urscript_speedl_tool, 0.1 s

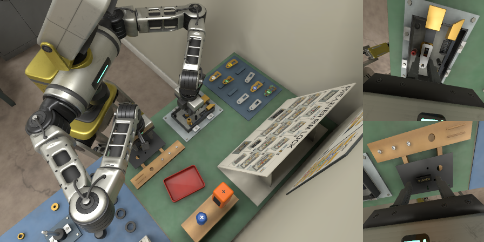R -197 845 369, 0 100 0, -74 0 -67, 61. L -24 863 511, -5 100 4, 66 6 -75, 20. Base. Camera 896, -5 88 47, 100 6 0

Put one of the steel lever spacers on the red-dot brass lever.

speedl(in_tool([0.000, 0.000, 0.000, 0.00, 0.00, 0.00]), a=5) # right
rq_move(114) # right
speedl(in_tool([0.001, 0.001, 0.017, 0.00, 0.00, 0.00]), a=5) # left
rq_move(218) # left
set_base([0.000, 0.000, 0.00])
